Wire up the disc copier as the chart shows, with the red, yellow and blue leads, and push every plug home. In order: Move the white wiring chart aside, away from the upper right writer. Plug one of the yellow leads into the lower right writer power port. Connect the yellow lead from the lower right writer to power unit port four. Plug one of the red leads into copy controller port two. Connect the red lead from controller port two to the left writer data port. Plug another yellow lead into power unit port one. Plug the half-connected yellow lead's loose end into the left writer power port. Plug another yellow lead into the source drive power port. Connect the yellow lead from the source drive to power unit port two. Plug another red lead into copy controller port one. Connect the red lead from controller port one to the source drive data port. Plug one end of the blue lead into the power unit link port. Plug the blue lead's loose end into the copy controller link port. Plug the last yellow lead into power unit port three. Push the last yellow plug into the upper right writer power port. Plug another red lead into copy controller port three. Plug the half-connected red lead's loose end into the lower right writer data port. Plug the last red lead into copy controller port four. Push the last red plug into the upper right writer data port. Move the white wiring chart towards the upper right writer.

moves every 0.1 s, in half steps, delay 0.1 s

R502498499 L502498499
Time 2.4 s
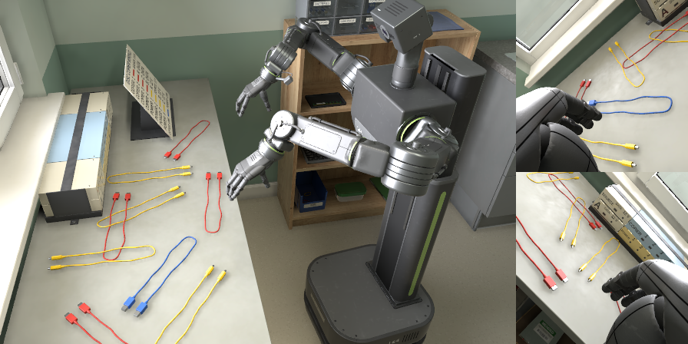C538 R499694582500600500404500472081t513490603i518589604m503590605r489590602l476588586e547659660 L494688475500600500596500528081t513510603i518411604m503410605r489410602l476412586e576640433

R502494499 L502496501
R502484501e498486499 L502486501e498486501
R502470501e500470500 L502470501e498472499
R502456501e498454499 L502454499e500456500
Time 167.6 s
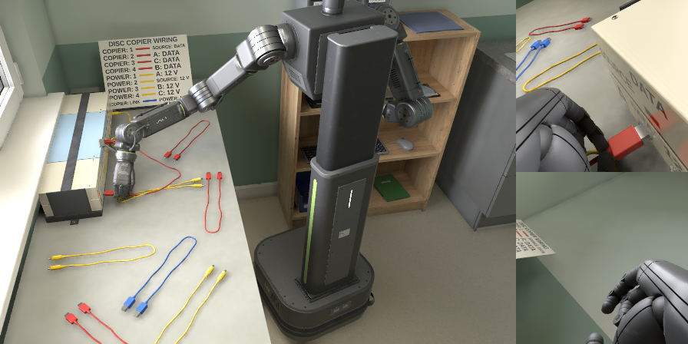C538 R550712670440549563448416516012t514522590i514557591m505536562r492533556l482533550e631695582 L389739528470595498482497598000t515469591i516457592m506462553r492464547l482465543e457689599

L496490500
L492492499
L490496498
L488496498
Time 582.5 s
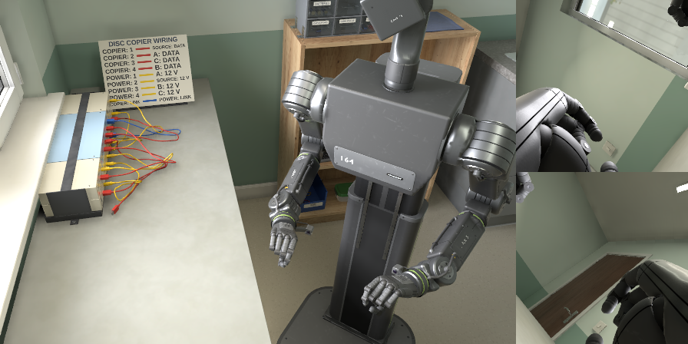C538 R515712430477549416513416447013t514521590i514557591m506537562r491534555l482532551e548694546 L558712401432549446554584509013t514479590i514443592m505464562r492466556l482467550e651694477

hold
hold
hold
hold
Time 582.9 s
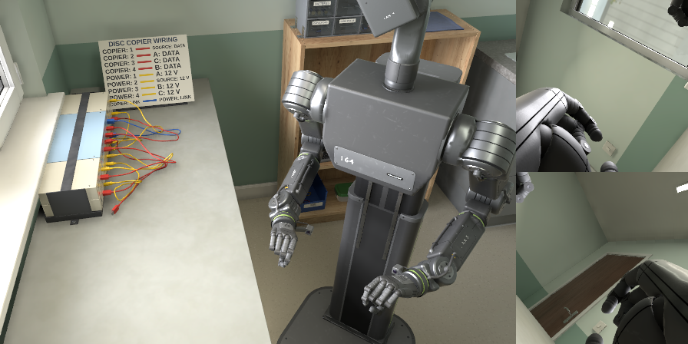C538 R515712430477549416513416447013t514521590i514557591m506537562r491534555l482532551e548694546 L558712401432549446554584509013t514479590i514443592m505464562r492466556l482467550e651694477

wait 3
R497500499
R483506498503504501500
R446514493505514502500
R394524489509526504500e477528469
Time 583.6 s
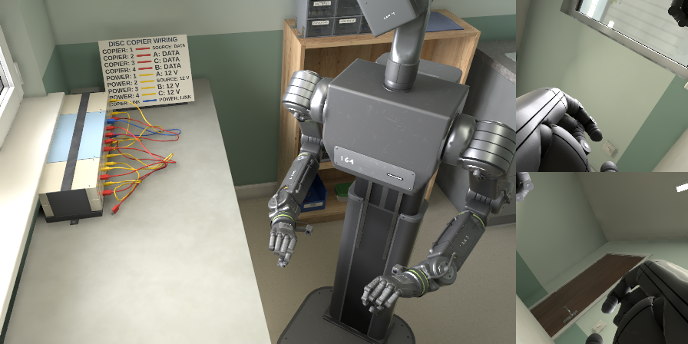C538 R514712430477549416513416447013t514521590i514557591m506537562r491534555l482532551e547694545 L559712401432549446554584509013t514479590i514443592m505464562r492466556l482467550e651694477

R336526491512542505500e463540452
R277520500510560506500e450548436
R222502520506578503500e434552420
R181474554496596500500e421552404
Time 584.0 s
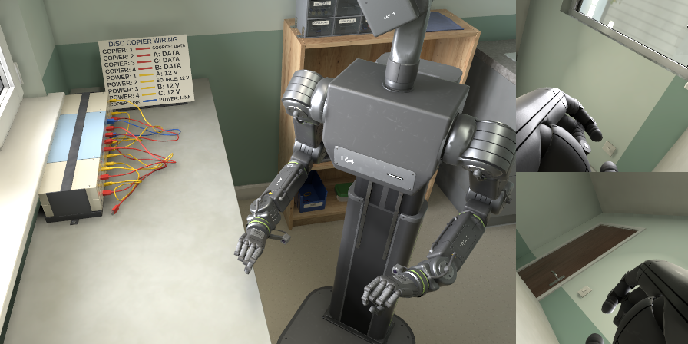C538 R487716429457553427502420440013t514521590i514557591m506537562r491534555l482532551e541701538 L559712401432549446554584509013t514479590i514443592m505464562r492466556l482467550e651694477

R158442598481614494500e411546389
R161418651464628488500e403534375
R191406703444636485500e400520365
R244416745427638483500e400504356
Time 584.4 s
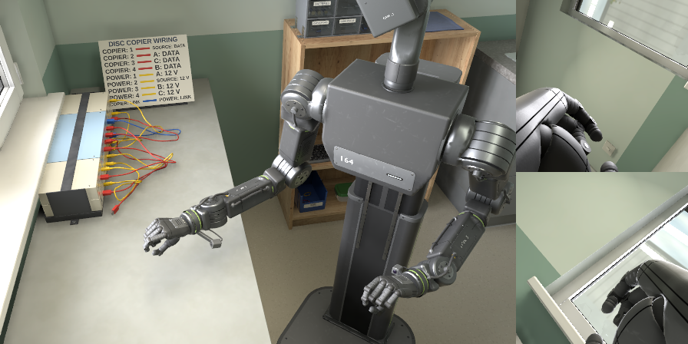C538 R425708445422551462465416459013t514521590i514557592m506537562r491534555l482532551e524709520 L558712401432549446554584509013t514479590i514443592m505464562r492466556l482467550e651694477

R310444764413638481500e401488354
R379486756404634477500e403470357
R441530723399626477500e407454366
R488568672401614476500e413442381
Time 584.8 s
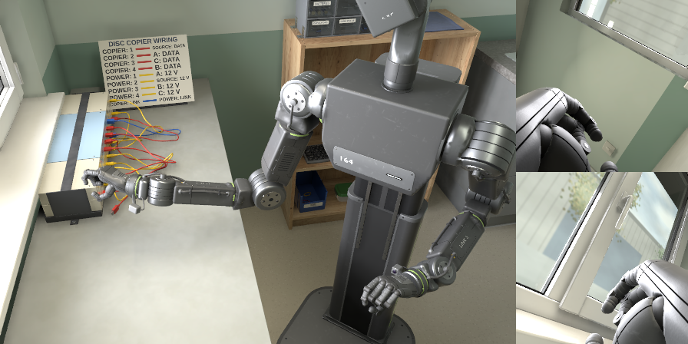C538 R385698492416554506452423542013t514521590i514557592m506537562r491534555l482532551e505708496 L558712401432549446554584509013t514479590i514443592m505464562r492466556l482467550e651694477

R521590614407602475500e423436396
R539598561417588472500e433436413
R544590519429572474500e444440430
R541574492443554479500e458448448
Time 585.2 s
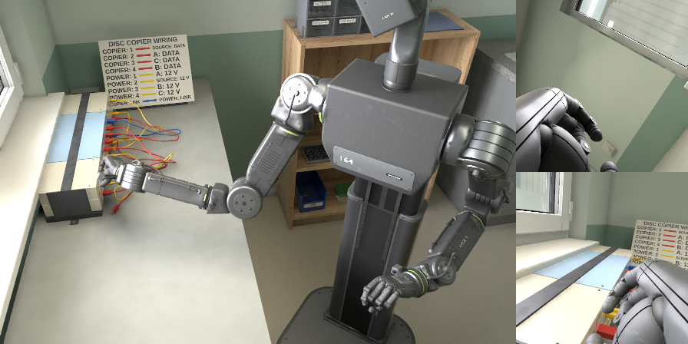C538 R386713517435574516491471595013t514521590i514557592m506537562r491534555l482532551e491697477 L558712401432549446554584509013t514479590i514443592m505464562r492466556l482467550e651694477

R532552483459538483500e469460464
R521530484475522488500
hold
hold
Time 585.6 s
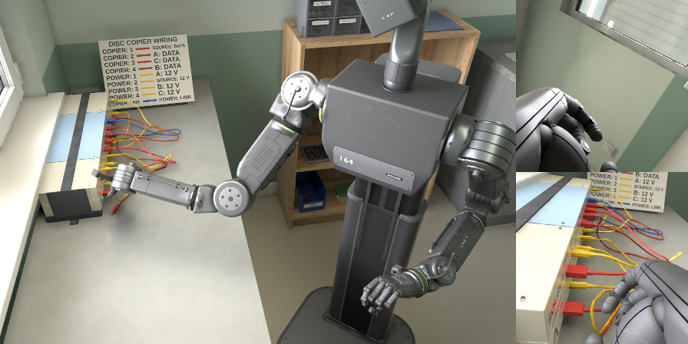C538 R392725515446584509516499599013t514521590i514557592m506537562r491534555l482532551e485690469 L558712401432549446554584509013t514479590i514443592m505464562r492466556l482467550e651694477

hold
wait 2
R505496502
hold
R505496502
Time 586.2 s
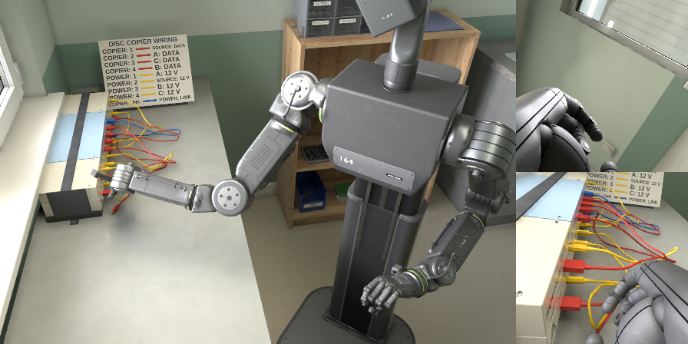C538 R392725515448585509517500599013t514521590i514557592m506537562r491534555l482532551e485690469 L558712401432549446554584509013t514479590i514443592m505464562r492466556l482467550e651694477

hold
hold
R495514503t500501500i500499500
R488528504t500505500i500495500
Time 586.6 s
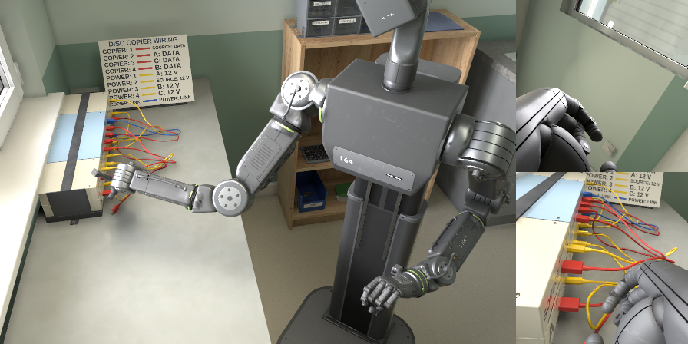C538 R392725515448585509517500599013t514521590i514557592m506537562r491534555l482532551e485690469 L558712401432549446554584509013t514479590i514443592m505464562r492466556l482467550e651694477

R482538505
R482540505i501495500
R482540505t500502500i501495500
R484540504i501495500
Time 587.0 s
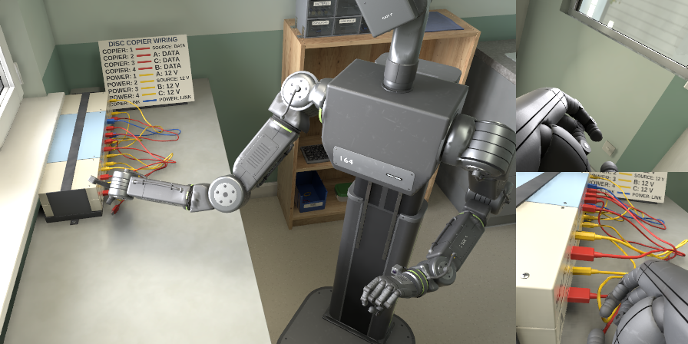C538 R389732516448585509517500599006t514526590i515552592m506537562r491534555l482532551e483690473 L558712401432549446554584509013t514479590i514443592m505464562r492466556l482467550e651694477

R484540504t500502500
R485538506t500502500i500498500
R490534503t500503500
R496528502t500502500
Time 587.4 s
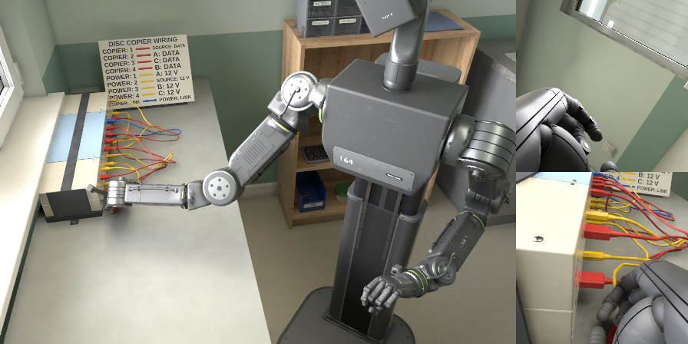C538 R386740517448585509517500599002t515528591i516548592m506537562r491534555l482532551e479689479 L558712401432549446554584509013t514479590i514443592m505464562r492466556l482467550e651694477

R501520502t501503498i501495498m500500499l501500499
R504516500t500501500i500499500m499500500
R510510501t500503499i500498499
R517506502t499501501i499502501
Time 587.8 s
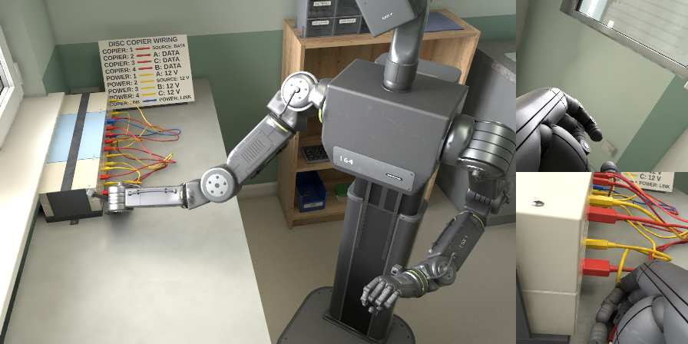C538 R385744517448585509517500599000t515531590i516545591m505537561r491534555l482532550e477688482 L558712401432549446554584509013t514479590i514443592m505464562r492466556l482467550e651694477

R523506501
R527508499t500500501
R527510499499502498500i500501500m501500502
R530510500498500496500i500501500
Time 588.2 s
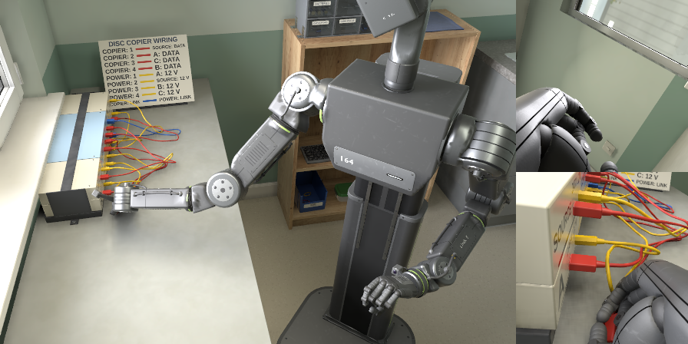C538 R389744517448585509517500599000t515532591i516546591m505537561r491534555l482532550e481691480 L558712401432549446554584509013t514479590i514443592m505464562r492466556l482467550e651694477

R538510498499498494500m500500502
R546510496499492494500i499502501
R554510494498486492500t499500500m500500503
R560510493499482489500i499503502
